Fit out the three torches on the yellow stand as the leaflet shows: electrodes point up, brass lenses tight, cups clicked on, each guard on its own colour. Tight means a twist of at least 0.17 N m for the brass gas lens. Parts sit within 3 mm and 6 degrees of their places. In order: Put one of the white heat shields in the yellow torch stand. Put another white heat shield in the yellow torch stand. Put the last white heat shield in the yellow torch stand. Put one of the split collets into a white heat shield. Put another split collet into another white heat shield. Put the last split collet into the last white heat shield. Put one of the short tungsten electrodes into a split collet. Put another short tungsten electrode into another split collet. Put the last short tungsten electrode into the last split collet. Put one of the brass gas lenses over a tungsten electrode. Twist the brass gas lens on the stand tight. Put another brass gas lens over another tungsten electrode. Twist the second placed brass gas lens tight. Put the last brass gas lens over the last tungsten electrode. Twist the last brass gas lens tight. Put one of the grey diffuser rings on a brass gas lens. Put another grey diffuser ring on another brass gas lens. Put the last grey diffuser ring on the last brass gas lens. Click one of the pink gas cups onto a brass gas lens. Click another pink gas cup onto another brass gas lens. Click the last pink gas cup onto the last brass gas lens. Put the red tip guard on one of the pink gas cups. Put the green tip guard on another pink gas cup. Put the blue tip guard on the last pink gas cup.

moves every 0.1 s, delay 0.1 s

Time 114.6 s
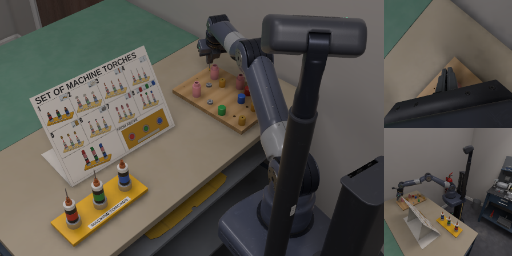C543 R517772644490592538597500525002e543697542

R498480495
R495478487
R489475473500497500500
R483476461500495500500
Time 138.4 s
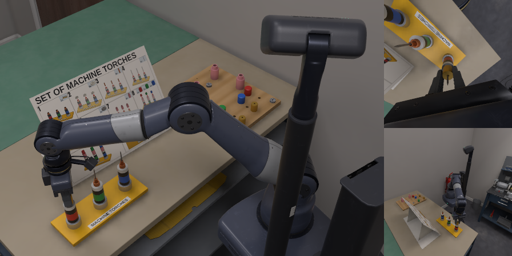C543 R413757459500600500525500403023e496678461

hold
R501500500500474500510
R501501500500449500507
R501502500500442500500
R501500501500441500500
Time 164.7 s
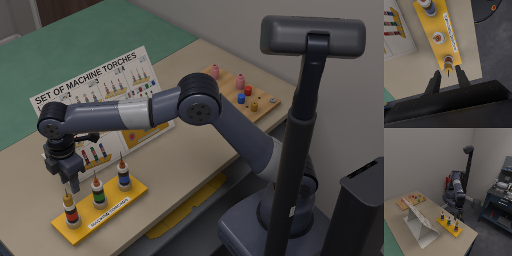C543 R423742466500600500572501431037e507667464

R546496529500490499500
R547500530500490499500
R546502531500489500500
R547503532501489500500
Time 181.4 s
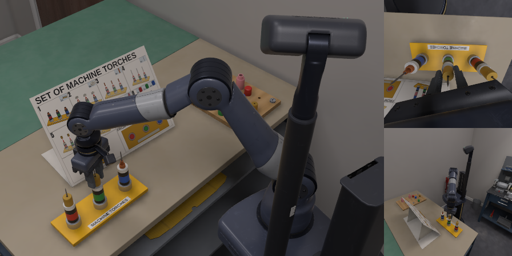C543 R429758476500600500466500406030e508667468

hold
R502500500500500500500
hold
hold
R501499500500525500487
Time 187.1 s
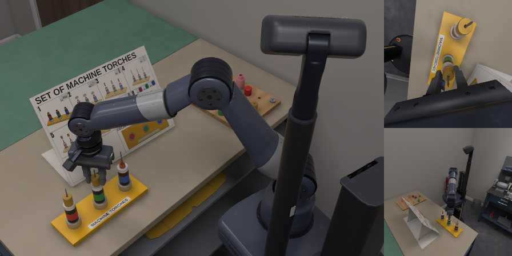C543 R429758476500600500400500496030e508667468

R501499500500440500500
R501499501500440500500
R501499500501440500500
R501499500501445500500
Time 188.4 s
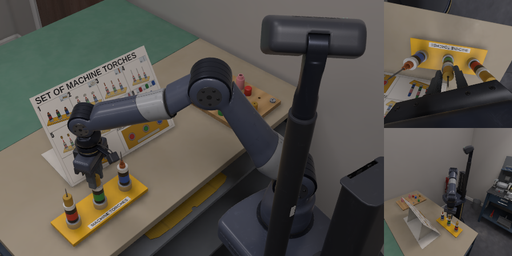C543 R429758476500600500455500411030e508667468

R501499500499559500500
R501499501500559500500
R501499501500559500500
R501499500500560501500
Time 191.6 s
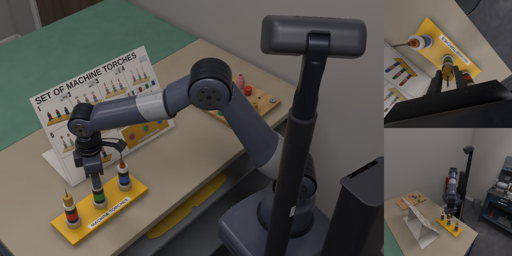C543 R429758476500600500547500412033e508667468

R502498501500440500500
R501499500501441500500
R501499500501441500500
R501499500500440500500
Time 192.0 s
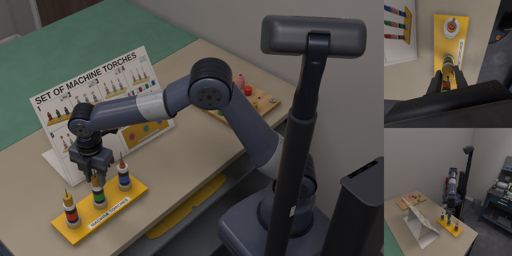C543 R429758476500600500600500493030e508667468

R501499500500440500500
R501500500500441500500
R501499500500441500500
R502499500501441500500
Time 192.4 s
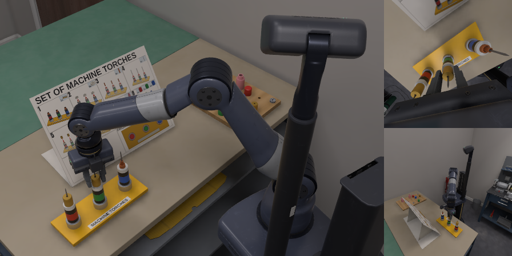C543 R429758476500600500575500566030e508667469

R502499500501441500500
R501499500500442500500
R501500501500441500500
R501500500501441500500
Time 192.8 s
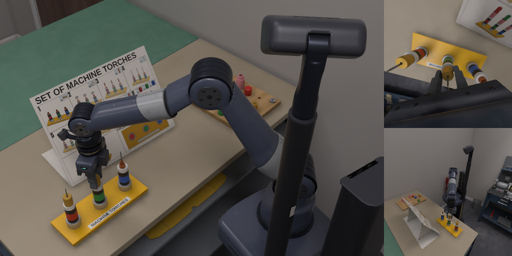C543 R429758476500600500496500600030e508667469

R501499500501441500500
R501499500500442500500
R501499500500441500500
R501499500501441500500
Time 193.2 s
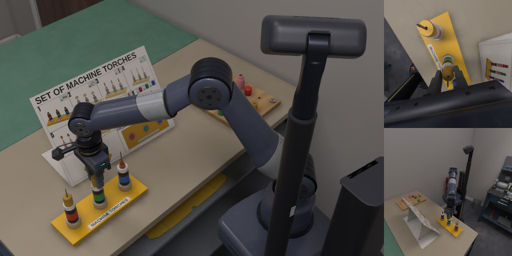C543 R429758476500600499420500560030e508667469

R501499500501440500500
R501499500500441500500
R501499500500441500500
R501499501501441500500
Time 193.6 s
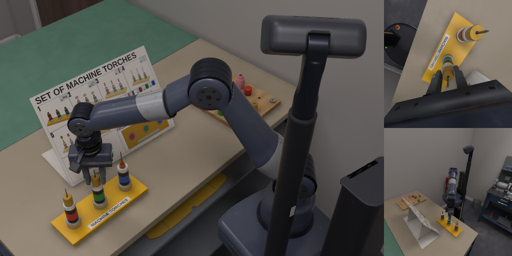C543 R429758476501600499403500474030e508667469

R501500500501441500500
R501500500500442500500
R501499500500444500500
R501499500500466501500
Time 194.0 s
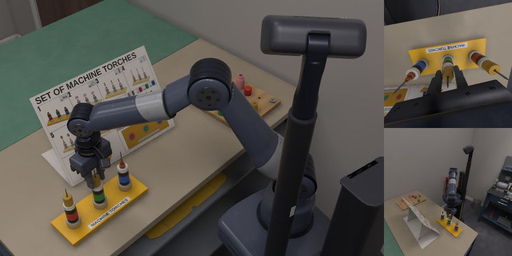C543 R429758476501600500458500409030e507667468

R501499500
R502499501500498500500
hold
R501499500
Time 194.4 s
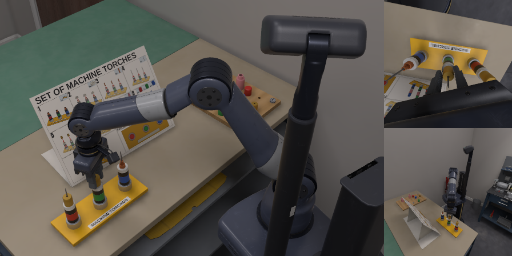C543 R429758476500600500469500405030e508667469

R501499500500505500487
R501499500500525500500
R501500500500547500500
R501500501500558500500
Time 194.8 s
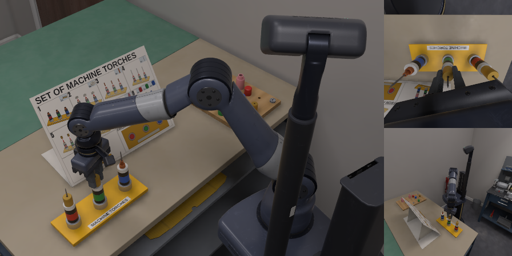C543 R429758476501600500437500422024e508667468

R501500501499560501500
R501500501499560501492
R501500501500559500500
R501500501500560500500
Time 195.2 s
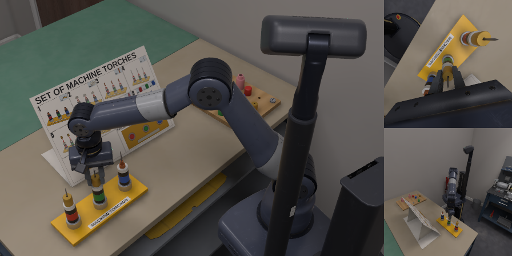C543 R429758476500600500400500502024e508667469

R501500501499558500500
R502500501499560500500
R502500501500560500500
R502500501500559500500
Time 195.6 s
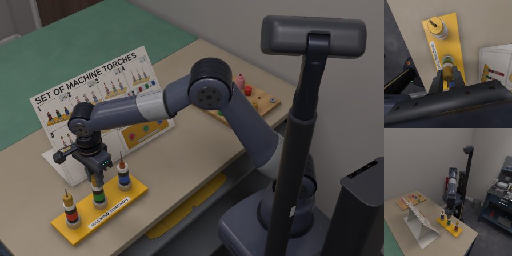C543 R429758476500600500448500585024e508667469

R502500501500559500500
R502500500500559500500
R502500500499560500500
R502500500499559500500
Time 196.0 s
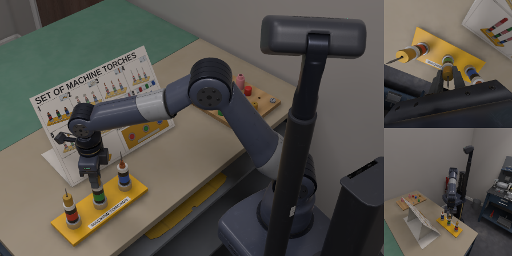C543 R429758476500600500535500594024e508667468

R502500500499559500500
R502500500499559500500
R502500500499559500500
R502500500499559501500
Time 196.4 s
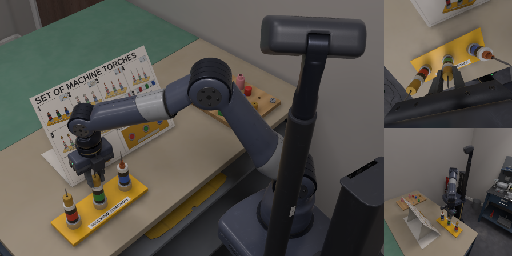C543 R429758476500600500591500542024e508667468

R502500500500558501500
R502500500500559500500
R501500500499559501500
R501500500499560501500
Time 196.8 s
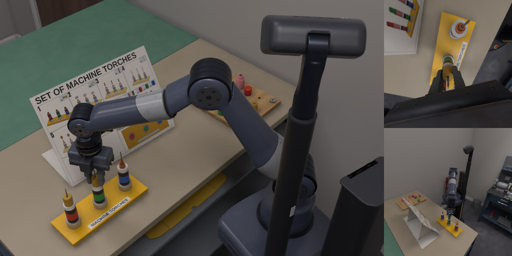C543 R429758476500600500590500456024e508667469

R501500500500560500500
R501500500500558500500
R501500500500555500500
R501500500500535500500
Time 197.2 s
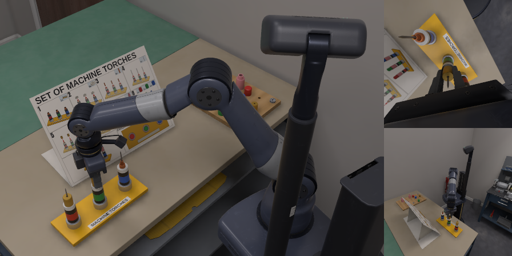C543 R429758476500600500518500402024e508667468

R501500500500513500500
hold
hold
R501500500500475500510
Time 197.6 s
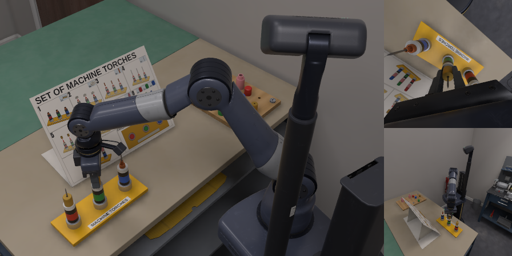C543 R429758476500600500513500401024e508667468

R501500500500450500507
R501499501500440500500
R501499501501441500500
R501499500501442501500
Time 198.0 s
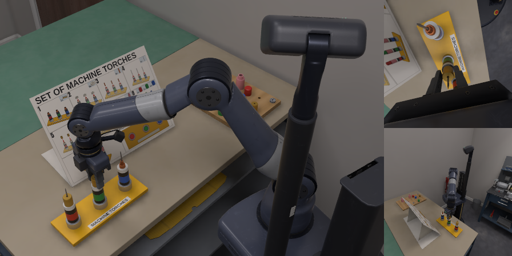C543 R429759477500600500581500441031e508667468

R501499499500441500500
R502499500500441500500
R501500501500441500500
R501499501500441500500
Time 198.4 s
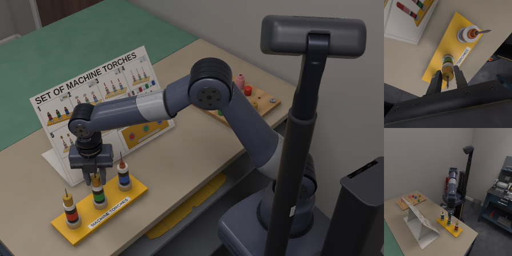C543 R429759476500600500596500527031e508667469

R501499500501441500500
R501499500501441500500
R501499500500442500500
R501499500500442500500
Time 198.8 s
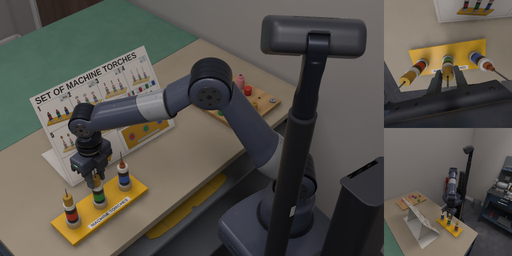C543 R429759476500600500540500592031e508667469

R502499500501440500500
R502500500501441500500
R501500500500441500500
R501499500500440500500
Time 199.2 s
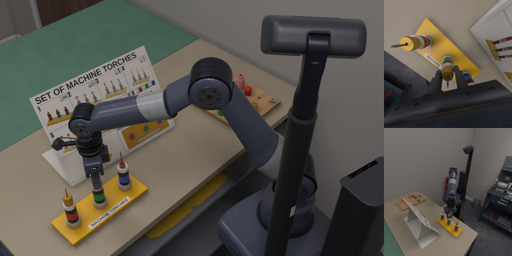C543 R429759476500600499452500588031e508667469

R501499500501441500500
R501499500501440500500
R501499500501441500500
R501499500500442500500
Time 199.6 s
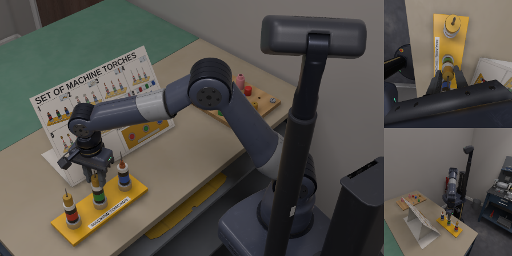C543 R429759476500600500402500518031e508667469

R501499500500441500500
R501500501501442500500
R501499500501442500500
R501499500500440500500
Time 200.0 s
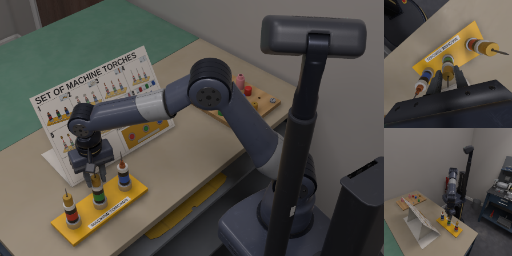C543 R429759476501600500432501427031e508667468

R501499500500445500500
R501500500500465500500
hold
hold
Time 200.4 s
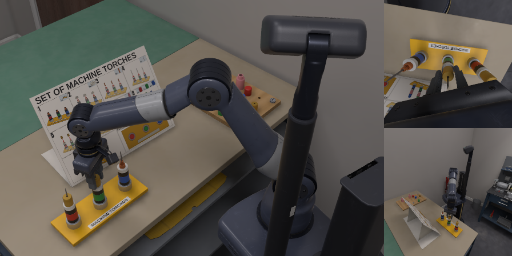C543 R429759476501600500468500405031e507667468

R501499501500500501500
hold
R502499500
R502499500500504500484
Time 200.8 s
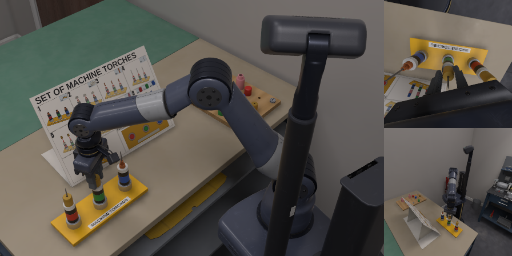C543 R429759476500600500468500405031e508667469

R501499500500524500500
R501499500499546500500
R501499501499556500500
R501499501499557500500
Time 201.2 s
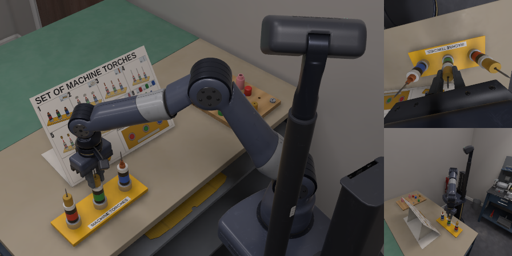C543 R429759476500600500421500438023e508667468

R501499501499557500500
R501499501499557500500
R501499501499557500500
R501499501499557501500
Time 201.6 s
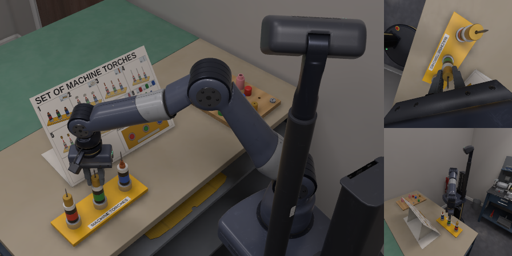C543 R429759476501600500402501520023e507667468

R502499501500557501500
R502499501500558501500
R502499501500557501500
R502499501499557501500
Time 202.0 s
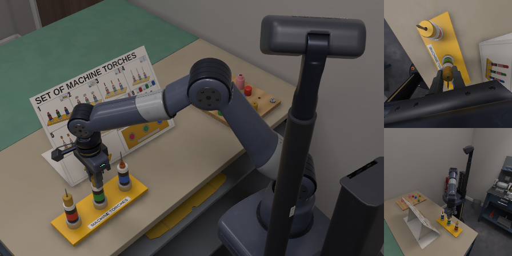C543 R429759476500600500452500588023e508667468

R502499501499557501500
R502499501500557500500
R502499500500557500500
R502499500499558500500
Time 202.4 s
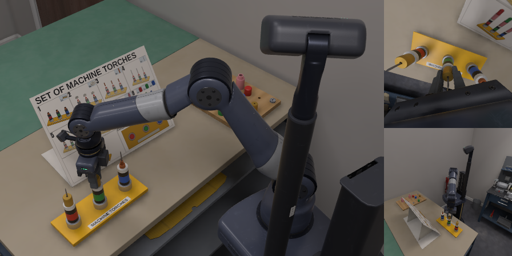C543 R429759476500600500536500593023e508667468

R502499500499557500500
R502499500499557500500
R502500500499558500500
R502500500499557501500
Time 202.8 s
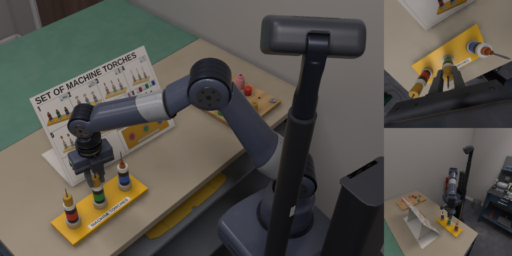C543 R429759476500600501594499533023e508667468

R502500500499558501500
R502500500499556501500
R501500500499540501500
R501499500499523501500
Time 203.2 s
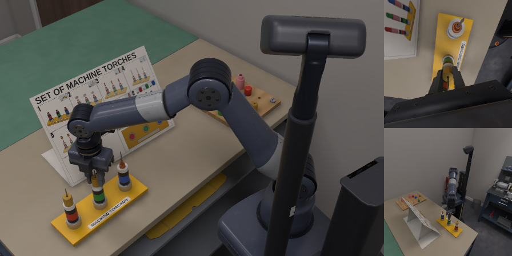C543 R429759476501600500590499456023e507667468

R501499500500511501500
hold
R501499500500499500500
hold
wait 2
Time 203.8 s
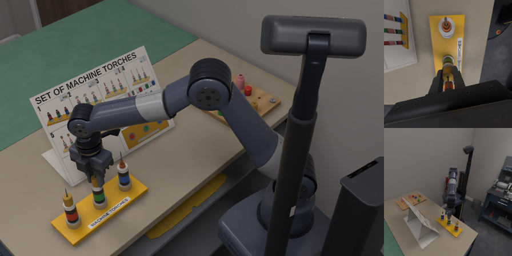C543 R429759476501600500587499452023e507667469

hold
R501499500500510501500
R501499500500518501500
R501499500500514501500
R501499500500507501500
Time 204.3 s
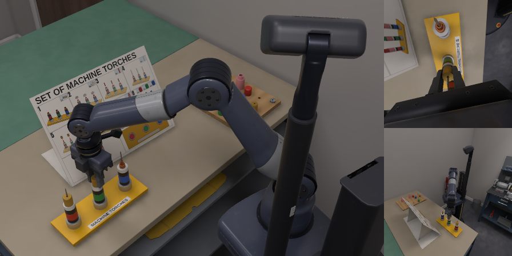C543 R429759476501600500579499438024e507667468

hold
hold
R501499501500501501511
hold
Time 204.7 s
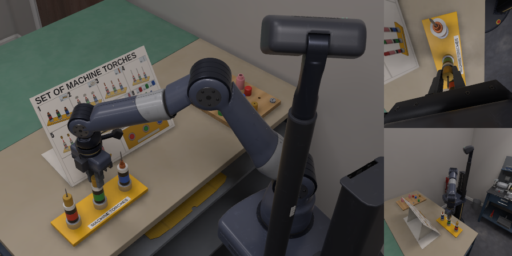C543 R429759476500600500578500437028e508667469

hold
hold
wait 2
R501495500
R501486500
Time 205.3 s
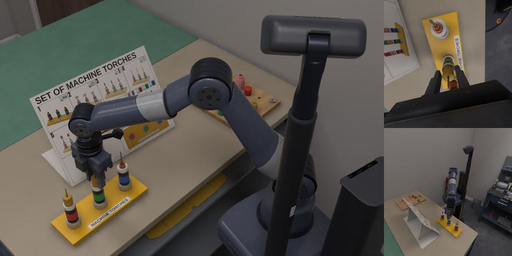C543 R429759477500600500577500436035e508667469

R502477500
R503470501
R510469508500499500500
R522473519500498500500
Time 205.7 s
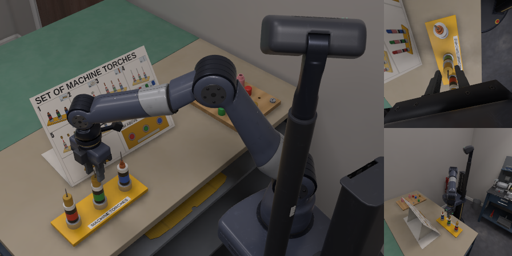C543 R430748477499600500577500437035e513663469

R533479528500496500500
R540487534500493500500
R541495535500492499500
R541500535501492499500
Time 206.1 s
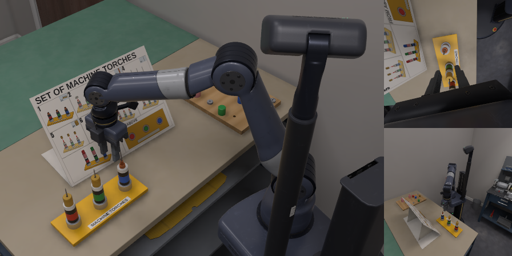C543 R444741489499600500582501443035e526656472

R542502536501492500500
R542504535500492500500
R542505535500492499500
R541506535501492499500
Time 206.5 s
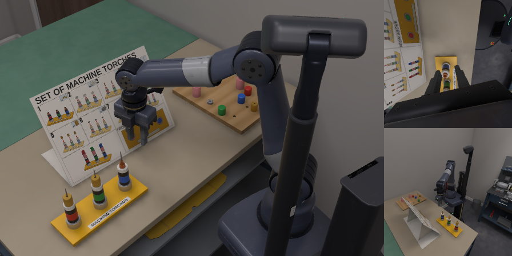C543 R463742505499600500589500453035e538652475

R541507536501492500500
R541508535500492500500
R541509534500492499500
R540509534501492499500
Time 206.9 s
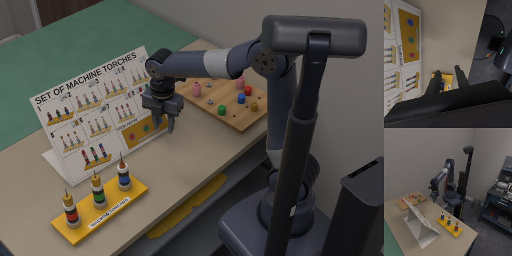C543 R481746520499600499594500465035e545650477

R540510535501492500500
R540510535501493500500
R540511534501493499500
R539512534501492499500
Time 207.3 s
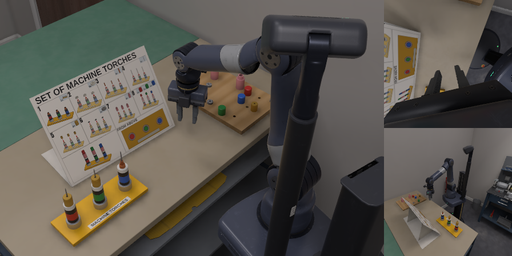C543 R498750535499600500597501476035e549650481

R540512534500492499500
R540512535500492499500
R540513535501492499500
R539513535501492500500
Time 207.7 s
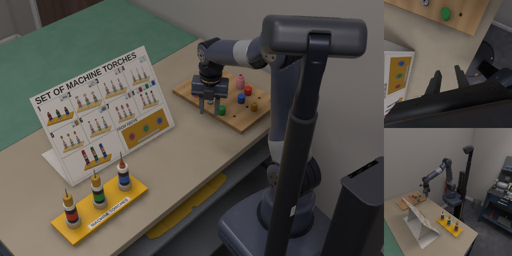C543 R516756550500600499599500488035e551652488

R539513534501492500500
R539514535501492499500
R538515535501493499500
R539515534500493499500
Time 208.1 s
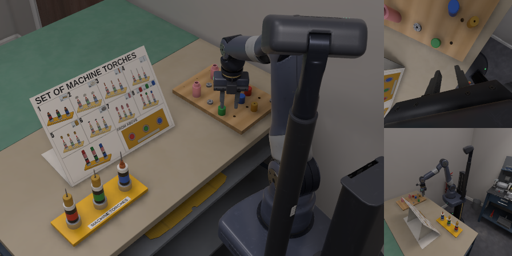C543 R533762565499600500600501500035e554655499

R539516534500493499500
R538517533
R532516528501498500500
R522512519
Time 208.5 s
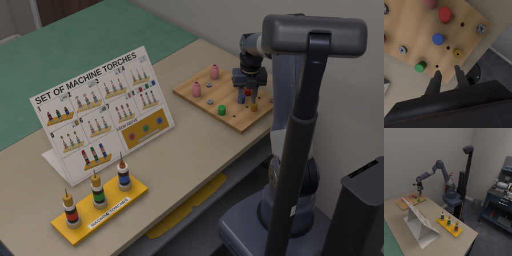C543 R550769579499600499600501508035e559661512

R512508511
R504504504
hold
hold
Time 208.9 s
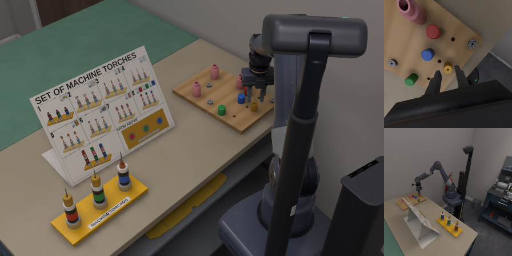C543 R555773583499600500600501509035e560663515

hold
hold
R500503499
R500508498
R500512498
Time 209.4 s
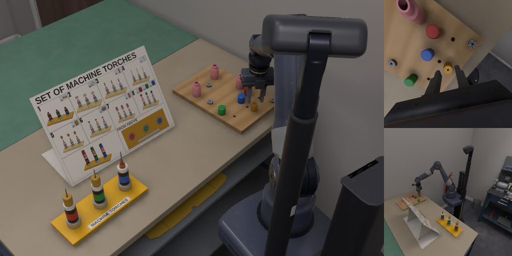C543 R555774583499600500600501509035e560663515

R500514499
R500512499
R500509499
R500505499
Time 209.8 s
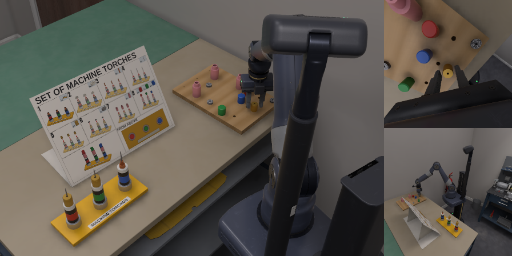C543 R554779582499600500600501509035e560665518

hold
hold
R501499500
hold
hold
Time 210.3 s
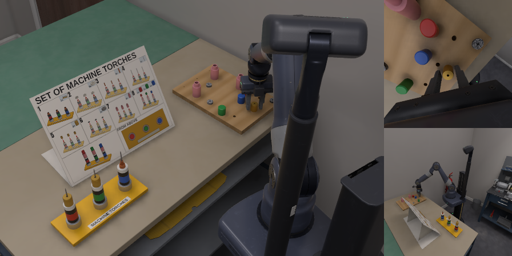C543 R554780582499600500600501509035e560666518

hold
R500500499500500500465
hold
hold
hold
